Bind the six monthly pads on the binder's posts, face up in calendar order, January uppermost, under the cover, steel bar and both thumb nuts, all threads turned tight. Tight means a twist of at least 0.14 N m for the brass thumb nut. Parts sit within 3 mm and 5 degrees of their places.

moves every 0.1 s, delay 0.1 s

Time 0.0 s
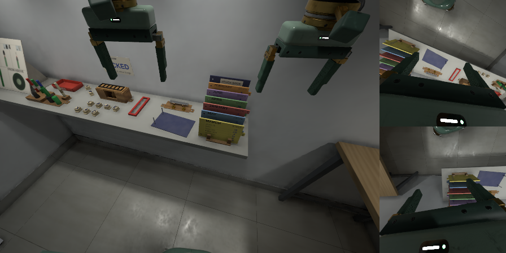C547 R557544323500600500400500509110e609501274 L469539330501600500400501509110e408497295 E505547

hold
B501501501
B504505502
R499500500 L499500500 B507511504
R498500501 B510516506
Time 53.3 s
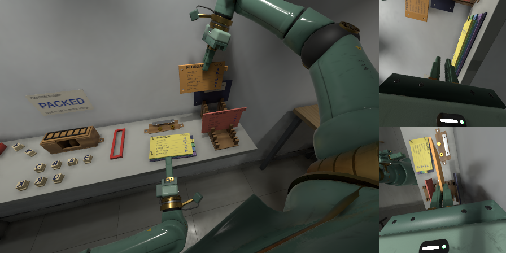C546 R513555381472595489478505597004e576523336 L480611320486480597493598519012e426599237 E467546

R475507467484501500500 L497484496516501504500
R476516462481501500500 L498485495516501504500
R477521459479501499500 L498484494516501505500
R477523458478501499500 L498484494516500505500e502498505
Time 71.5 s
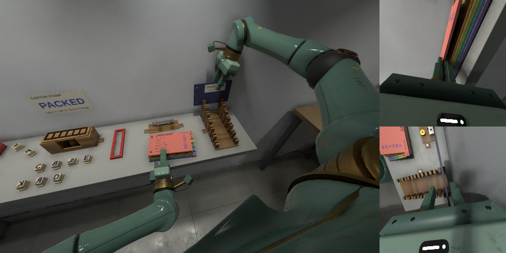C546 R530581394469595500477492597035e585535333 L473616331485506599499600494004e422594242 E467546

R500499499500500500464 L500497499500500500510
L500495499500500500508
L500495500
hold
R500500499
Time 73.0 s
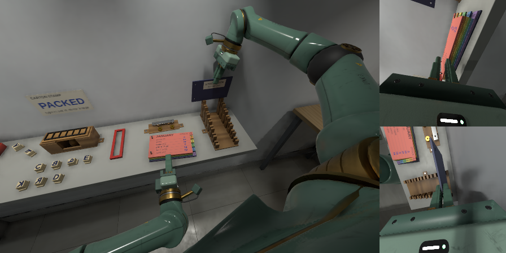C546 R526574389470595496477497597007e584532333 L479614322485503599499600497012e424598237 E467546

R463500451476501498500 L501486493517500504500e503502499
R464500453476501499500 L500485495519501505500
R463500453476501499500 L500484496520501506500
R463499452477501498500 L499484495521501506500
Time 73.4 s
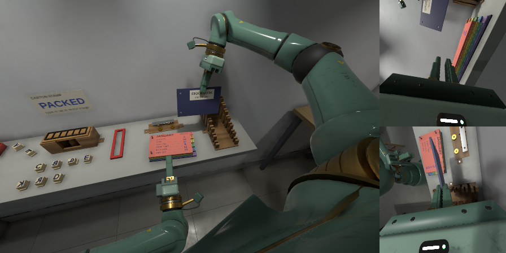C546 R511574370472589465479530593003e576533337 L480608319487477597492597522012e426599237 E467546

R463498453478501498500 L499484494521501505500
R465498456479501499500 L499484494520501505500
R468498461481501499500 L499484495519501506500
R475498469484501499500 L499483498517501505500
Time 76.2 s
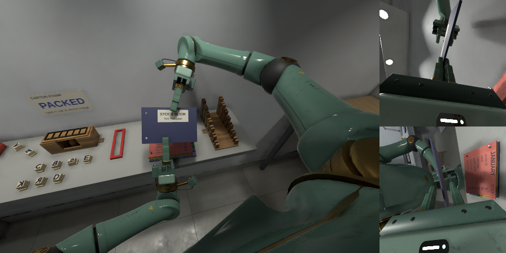C546 R487572342473563427483572568034e561542340 L479587325496431573481572567003e430594246 E467546

R498499518508499499500 L499507498494499498500
R492508521513498497500 L498508501490499498500
R487516522518497496500 L497509504487499497500
R485522523522497495500 L497510505484499496500e491498498
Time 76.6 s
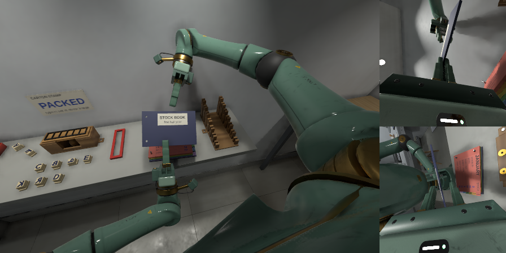C546 R485573350477573436484562577034e556538341 L479591325494440580482579558003e428595244 E467546

R484524523523497495500 L498511506483500495500
R484526523523497495500 L498511507482500495500
R484529523522497495500 L497511507482499495500
R483532524522497496500 L497511506482499495500
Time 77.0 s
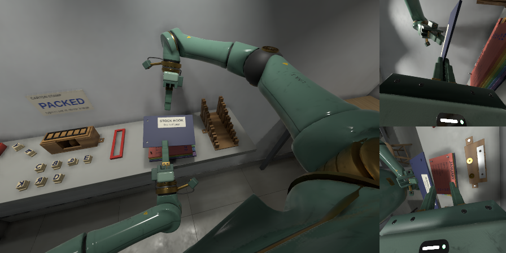C546 R479584360486591462483536592034e547536341 L477596328489463592488593535003e425594243 E467546

R483535525523497496500 L497511506482499495500
R484535525523497495500 L498511505483499496500e495495503
R484535524522497495500 L498511505483499496500
R485534521519497497500 L498512505484499495500
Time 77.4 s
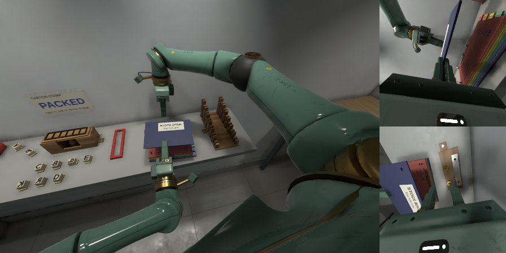C546 R472599371494600492480506598034e539539340 L476601330485490598494599509003e422593243 E467546

R489534518514498498500 L499513504485499496500
R493530514509499499500 L500515502489500497500
R496525510 L500516501
R498516505 L499513500
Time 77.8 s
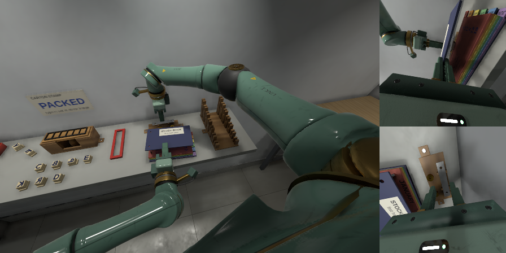C546 R468613378498600510478490597034e531545338 L475607332484510598500600490003e422592243 E467546

R499507501
R500501500
hold
hold
hold
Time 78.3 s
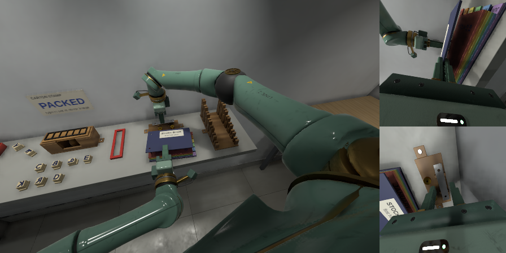C546 R467616379497599510478489597034e529548337 L475610332484510598500599490003e423593243 E467546

R501501500500500500496 L500500499
R501503500 L500501499
R501504500 L500502500
R502505500 L501502500
R502505500 L501502500
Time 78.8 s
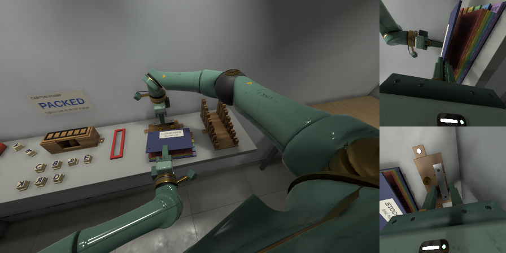C546 R467617380498599510478489597030e529548337 L475610332484510598500600490003e423593243 E467546

R501505500 L500503499
R500505500 L500503499
R500505500 L500503500
R500505500 L500503500
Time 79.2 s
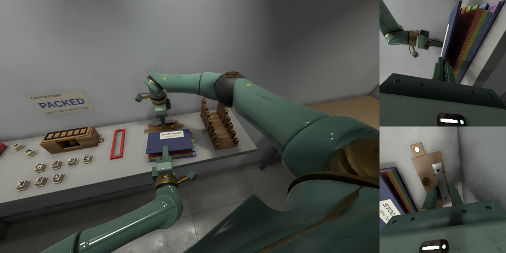C546 R468620380498599510478489597030e529550337 L475612332484510598500600490003e423594242 E467546

R500505499 L500503499e500499502
R500505499 L500503499
L500504500
L500505500
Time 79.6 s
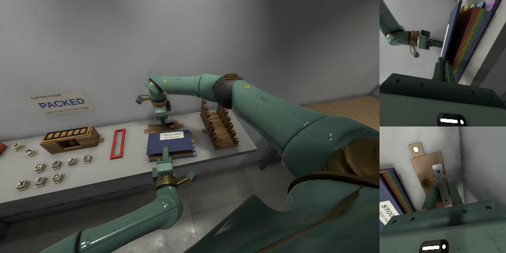C546 R468622380498599510478489597030e529551336 L475613332484510598500600490003e423594243 E467546

L500505499
L500505499
hold
L500500500
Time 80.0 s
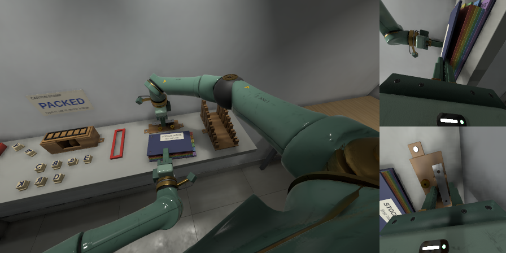C546 R468622380498599510478489597030e529551336 L475615332484509598500600491003e424594242 E467546

hold
hold
hold
hold
hold
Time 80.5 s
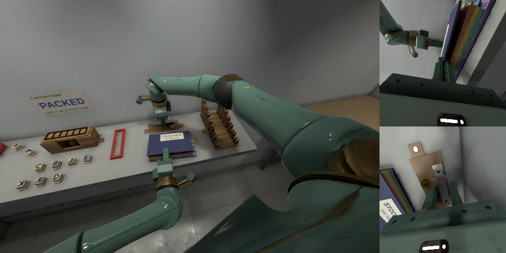C546 R468622380498599510478489597030e529551336 L475615332484509598500600490003e424594242 E467546

R500499500500500500470 L500500500499500500510
L500499500499500500509
L500501499499500500500
L500498499
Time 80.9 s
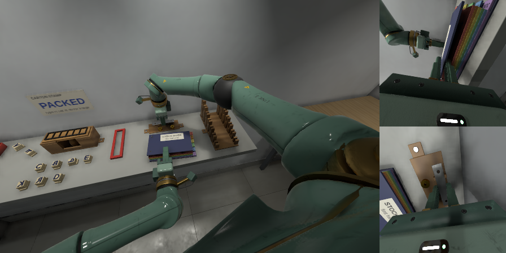C546 R468622380498599510478489597019e528551336 L475614332484509598500600490011e424594243 E467546

R501500500 L500498499
hold
hold
hold
hold
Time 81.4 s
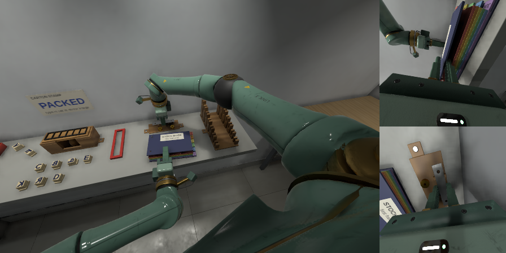C546 R468622380498599510478489597019e529551336 L475614332484510598500599490012e423594242 E467546

hold
R500494499 L505499494
R501488498499499500500 L510498487
R501482494499496500500 L516498479
R500479489500491499500 L516498475
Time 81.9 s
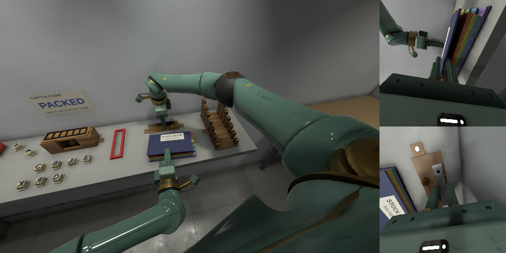C546 R468619379497600510476490597019e530550337 L478613328484510598500599490012e424595241 E467546

R499477482499481499500 L499495477e492504489
R499479474498473498500 L479492481e476497488
R499484471498468498500 L467491487e467492487
R499490469498467498500 L462491491e465489487
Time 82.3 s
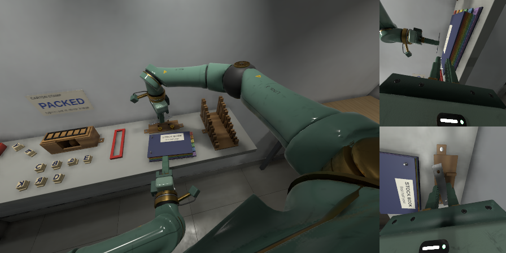C546 R468610371497600508447491585019e535544339 L475611319485510598500599489012e421597236 E467546

R499494469498466498500 L460491494e465486486
R500497470498466497500 L461492494e467485486
R499499469498467497500 L466493495
R499499469498467498500 L471494496
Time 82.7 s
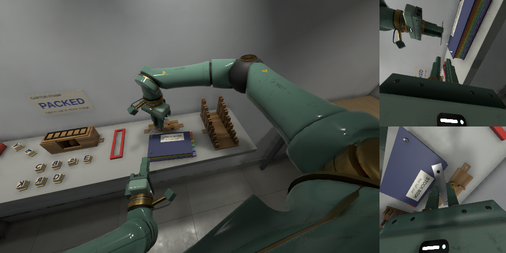C546 R467608358497600504413496548019e538540340 L458607316485510598500599490012e406591230 E467546

R500500470498467498500 L479496497
R500503470498468498500 L486497497
R499504474498472498500 L493498498
R499504481499479499500
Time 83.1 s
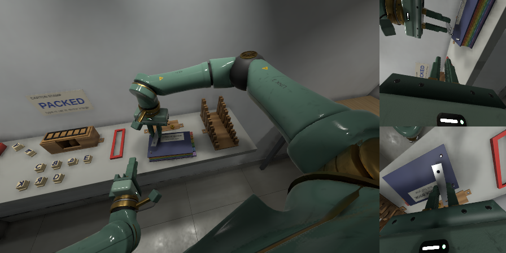C546 R467609345499600501400499502019e538538340 L450606315485510598500599490012e398587226 E467546

R501503489499488499500
R501501496
hold
hold
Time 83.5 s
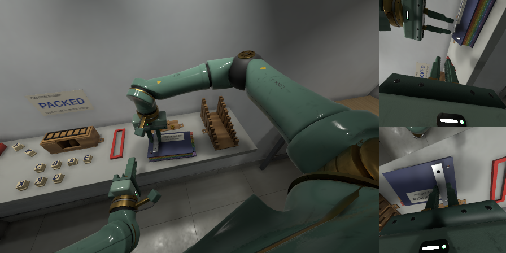C546 R467610341500600499401500487019e537538340 L450606315484510598500599490012e398587226 E467546

hold
R499499500
R497500499
R496501499
R495501499
